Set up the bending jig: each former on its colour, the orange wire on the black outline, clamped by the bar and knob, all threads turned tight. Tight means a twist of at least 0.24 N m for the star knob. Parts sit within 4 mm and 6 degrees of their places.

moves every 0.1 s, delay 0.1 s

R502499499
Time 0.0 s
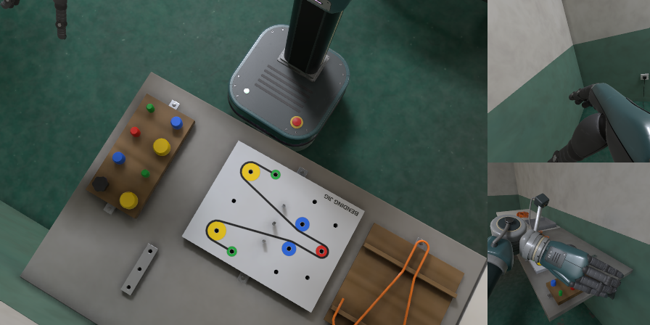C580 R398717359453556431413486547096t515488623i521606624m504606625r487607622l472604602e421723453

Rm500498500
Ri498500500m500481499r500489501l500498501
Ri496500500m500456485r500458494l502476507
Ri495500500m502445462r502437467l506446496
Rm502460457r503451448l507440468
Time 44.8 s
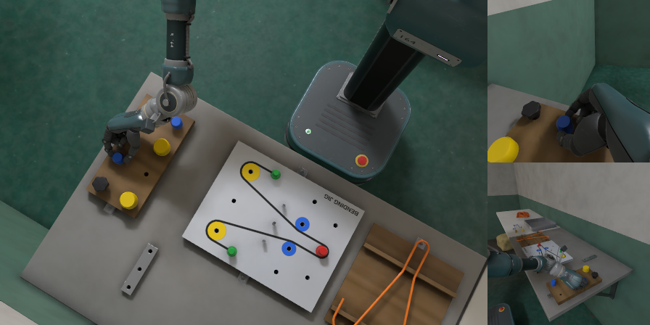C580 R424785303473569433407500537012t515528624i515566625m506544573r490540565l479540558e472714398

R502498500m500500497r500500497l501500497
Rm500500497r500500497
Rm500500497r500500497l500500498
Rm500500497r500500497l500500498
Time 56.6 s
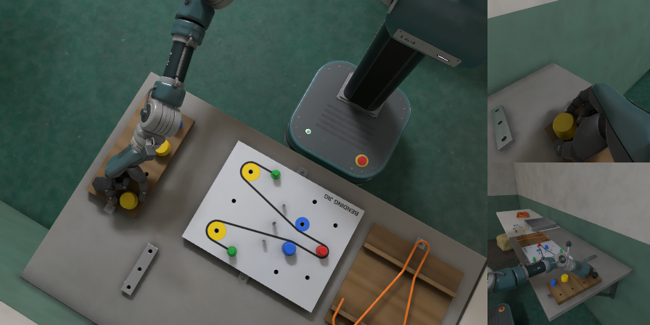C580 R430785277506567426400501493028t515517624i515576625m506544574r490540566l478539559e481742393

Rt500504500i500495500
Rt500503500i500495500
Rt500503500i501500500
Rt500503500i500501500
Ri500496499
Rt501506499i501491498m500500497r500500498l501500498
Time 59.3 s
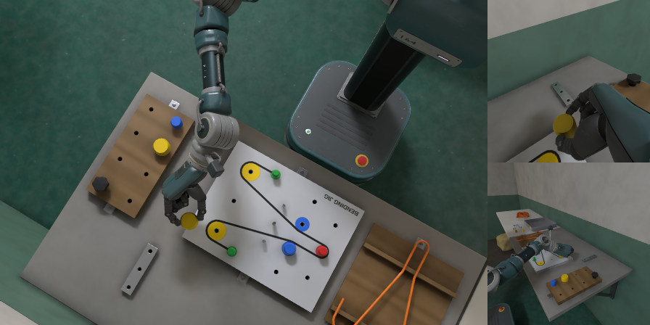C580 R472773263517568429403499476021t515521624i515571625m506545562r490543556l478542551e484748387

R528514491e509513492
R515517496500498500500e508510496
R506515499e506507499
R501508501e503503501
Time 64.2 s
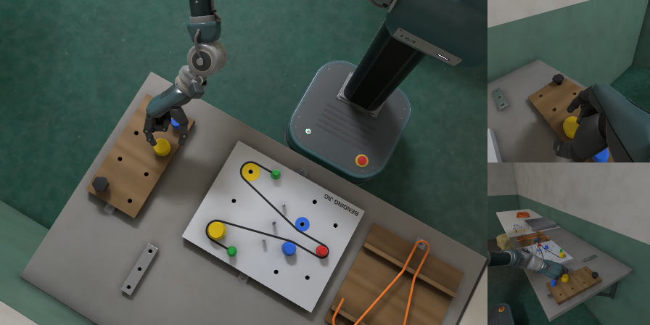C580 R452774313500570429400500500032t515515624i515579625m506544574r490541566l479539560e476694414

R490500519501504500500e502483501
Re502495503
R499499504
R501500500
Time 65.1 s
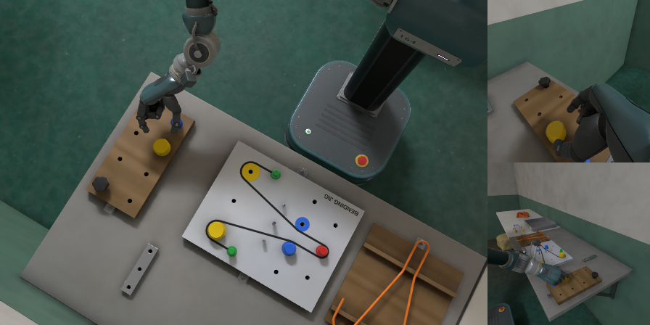C580 R449775317497571429400500504032t515515624i515579625m506544574r490541566l479539560e477692415

R499521486499500500500
R499520486
R500516488
R501511491
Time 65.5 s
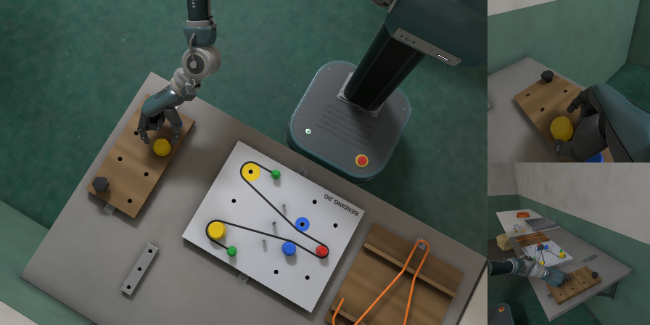C580 R448783311498570429400501504032t515515624i515579625m506544574r490541566l479539560e479712417

R501506496
hold
hold
hold
Rt500505500i500495500
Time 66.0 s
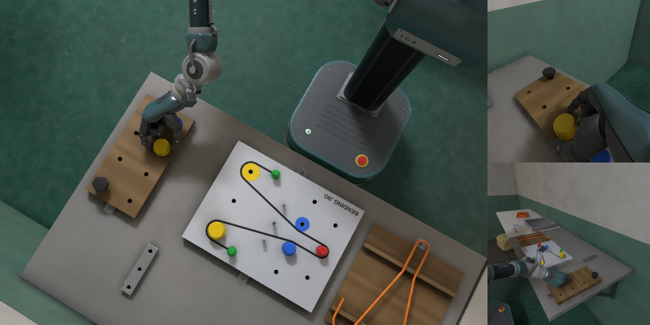C580 R448785310498570429400500504032t515515624i515579625m506544574r490541566l479539560e479715417

hold
Ri500495500
Rt500504500i500495500
Ri500495500
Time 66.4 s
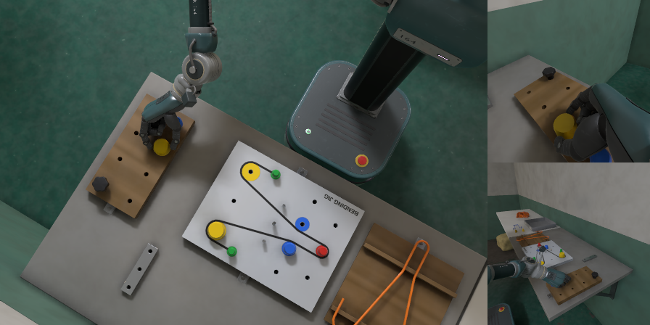C580 R448785310498570429400501504023t516520624i515573626m507544574r490541566l479539560e479715417

Rt500503500i500498500
Rt499501500i500497499
R502499500t500505499i501493498m500500499r500500499l500500499
Rt500509499i501489498m500500497r500500497l500500497
Rt500511498i501489498
Ri501489498m500500497r500500497l501500497
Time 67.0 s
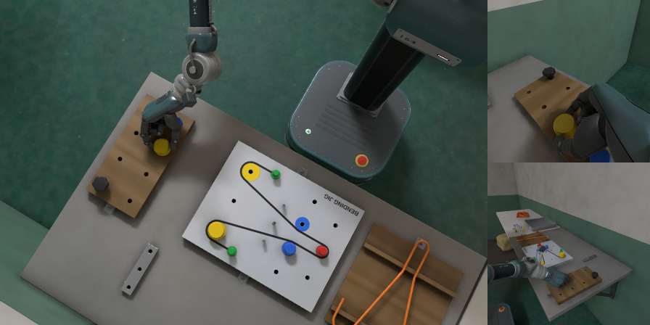C580 R448785310498570429400501504021t515521624i515571625m507544572r490541564l479539558e479715417

Rt501511498i502488498m500500497r500500497
Rm500500497l501501498
Ri501488498m500500497r500500497l500500498
hold
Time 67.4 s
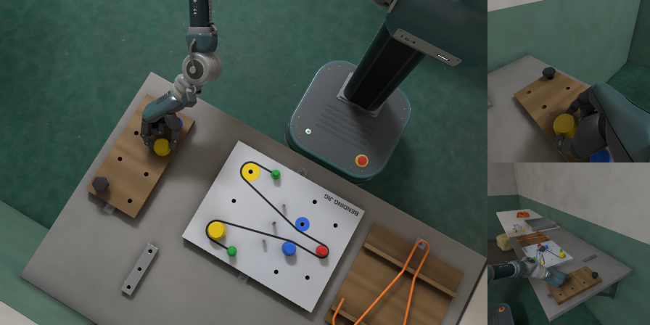C580 R448785310498570429400501504021t515521624i515571625m507544568r490541561l479540555e479715417

Rm500500497r500501497l500500498
R501495500
R502488500m500500497r500501498l500501498
R504477499500500501500
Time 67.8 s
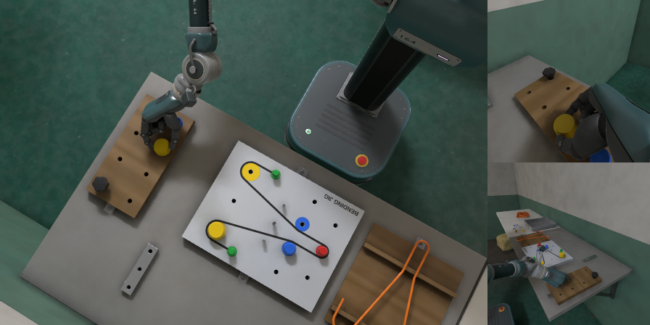C580 R448784310498570429400501504021t515521624i514571626m507544565r490541558l479540552e479713417

R509468498500499501500m500501498r500501498l500501499
R518469495500494501500
R528479492500487500500
R535490490500482500500
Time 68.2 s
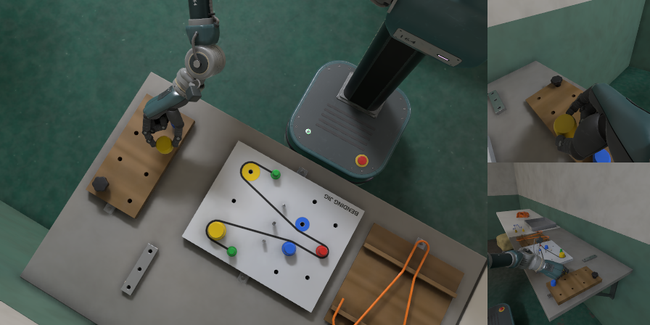C580 R455773309503571429400499496021t515521624i514571626m507545563r490542556l478541551e477701416

R538495489500481500500
R539497488500480500500
R539498488500480500500
R539499488500480500500
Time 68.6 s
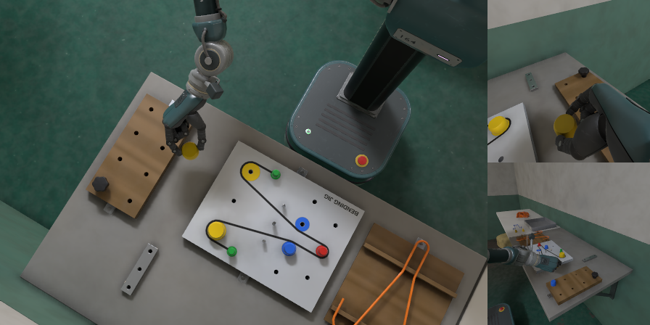C580 R472772304524571433406499466021t515521624i514571626m507545563r490542556l478541551e477698416

R539499488500481500500
R538501488500481500500
R537502488500481500500
R537503487500481500500
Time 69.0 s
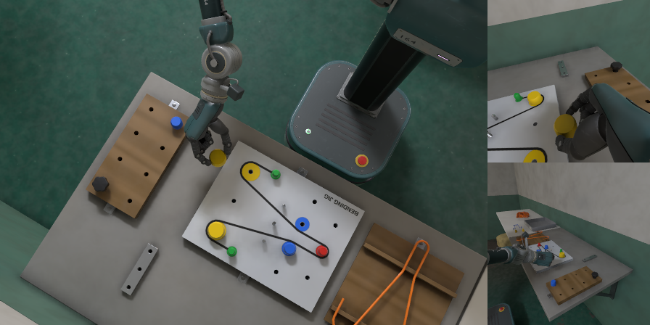C580 R486773300538571441417499445021t515521624i514571626m507545563r490542556l478541551e478706417

R537502487500481500500
R533506488500484500500
R527511491500488500500
R518516495500493500500
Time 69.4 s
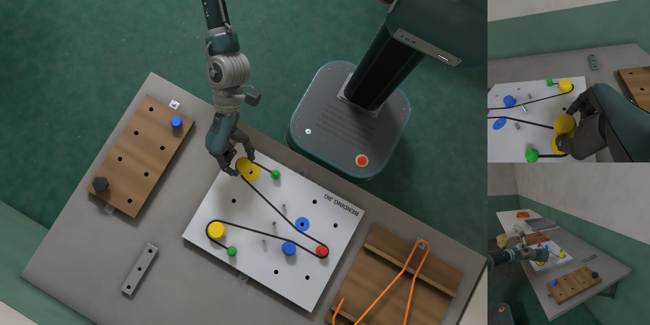C580 R500776295551571452431500427021t515521624i514571626m507545563r490542556l478541551e478716414

R509516499
R503512501
hold
hold
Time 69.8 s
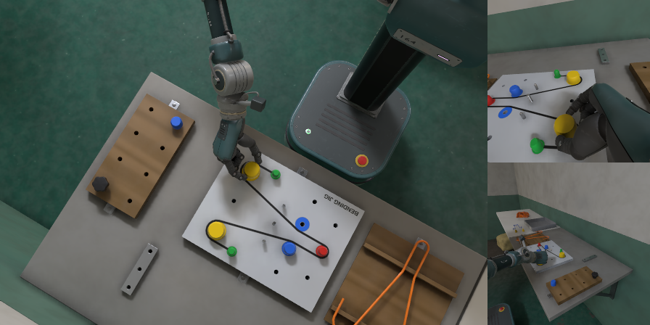C580 R502781295552571453433500426021t515521624i514571626m507545563r490542556l478541551e479721414

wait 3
R500499501
R500501501
R501504501
R502505501
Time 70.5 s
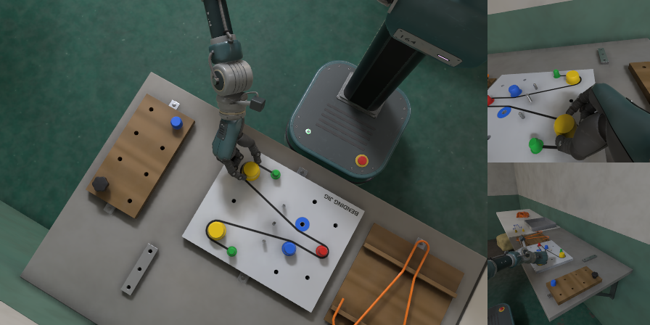C580 R502781295552571453433500426021t515521624i514571626m507545563r490542556l478541551e479721414

R501505501
R501505500
R501506500
R501505500
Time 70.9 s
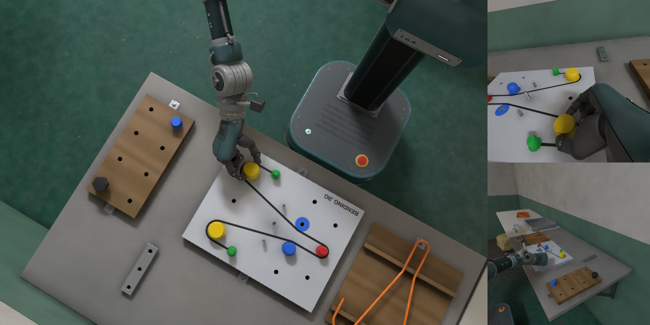C580 R502784295552571453433500426021t515521624i514571626m507545563r490542556l478541551e480723414

R501505501
hold
hold
R502501500t502509498i502491498r500501500
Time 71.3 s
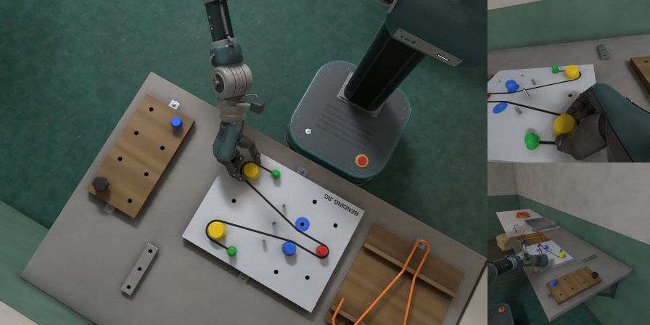C580 R502785295552571453433500426021t515521624i515571626m507545563r490542556l478541551e480724414

Rt501504499i501496499
R501500500t499500500i500501500r500499500
Rt499499500i499501500r500499500
Rt499498500i499502500
Rt500498500i500502500
